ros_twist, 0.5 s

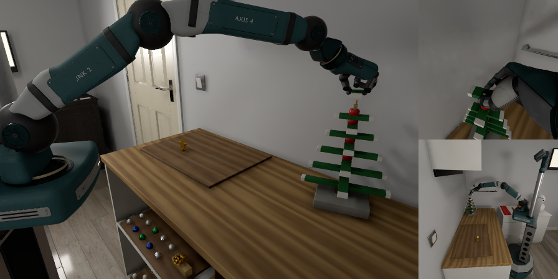R 872 72 1174, 39 51 -77, 79 -62 -1, 11, tips 16 28 124, 16 64 125, 6 45 62. Base. Camera 373 -594 1322, 12 93 -35, 99 -14 -4

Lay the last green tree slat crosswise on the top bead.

twist: {linear: {x: 0.001, y: -0.001, z: -0.052}, angular: {x: 0.00, y: 0.03, z: 0.00}}
gripper: {position: 0.000}
thumb: {thumb_x: 0.001, thumb_y: 0.003, thumb_z: 0.000}
index: {index_x: 0.000, index_y: 0.000, index_z: 0.000}
middle: {middle_x: 0.000, middle_y: 0.000, middle_z: 0.000}
cmd_vel: {linear: {x: 0.000, y: 0.000}, angular: {z: 0.000}}
